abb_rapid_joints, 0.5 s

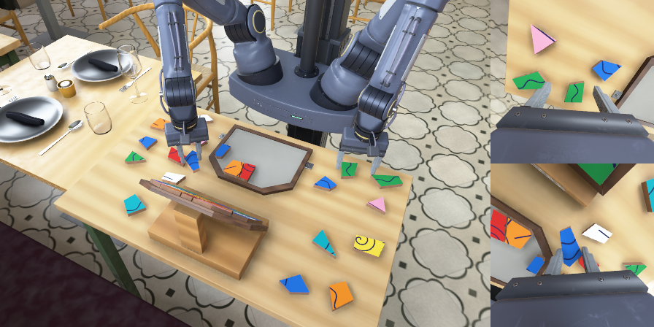R joints 2 47 17 93 -42 53 -4, 504 -127 61, 0 0 -100, 69 -72 0, 37. L joints 9 17 -11 132 -34 28 29, 305 297 60, 0 0 -100, 32 -95 0, 84. Torso joints 488. Base. Camera 1048 374 789, -60 -35 -72, -50 87 -1
T_ROB_R: MoveAbsJ [1.9,47.5,17.3,92.8,-41.8,53.2,-4.2], vmax, fine, tool0;
T_ROB_R: g_MoveTo 36.5;
T_ROB_L: MoveAbsJ [8.7,16.8,-11.1,132.5,-34.0,28.4,29.1], vmax, fine, tool0;
T_ROB_L: g_MoveTo 83.6;
Set_torso [487.8];
Set_base [0.0,0.0,0.0];

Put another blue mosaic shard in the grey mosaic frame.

T_ROB_R: MoveAbsJ [-4.8,50.4,27.6,102.7,-51.1,53.5,-27.4], vmax, fine, tool0;
T_ROB_R: g_MoveTo 26.6;
T_ROB_L: MoveAbsJ [22.7,16.2,-19.9,130.7,-25.6,22.7,31.7], vmax, fine, tool0;
Set_base [-0.2,-0.1,0.0];
